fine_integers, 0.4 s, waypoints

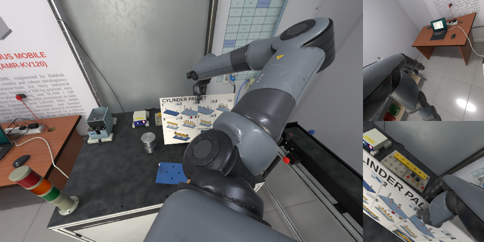R 296 -709 331, -15 20 -97, 57 -78 -26, 0, tips 17 37 123, 24 51 123, 6 50 123, -14 43 56. L 429 391 621, 0 0 -100, -100 0 0, 96, tips 17 13 122, 29 -106 123, 6 -107 125, -18 -107 121. Base. Head -64 41. Camera 88 -77 752, 33 -68 -66, -90 -44 0
29612,-70893,33127,-27501,-9039,1214,0,1686,3663,12261,2385,5092,12329,560,4994,12292,-1356,4270,5596,42896,39101,62079,-22212,22215,13,9600,1687,1268,12194,2906,-10600,12348,560,-10692,12459,-1799,-10701,12100,0,0,0,-11148,7162

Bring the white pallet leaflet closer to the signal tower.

30151,-70441,40247,-27523,-8974,1273,0,1986,5985,11280,2286,4000,11832,560,4172,11866,-1338,4235,5666,42828,39203,62077,-22213,22217,-2,9600,1687,1269,12194,2906,-10600,12348,560,-10692,12459,-1799,-10701,12100,26,0,-3,-11146,7163
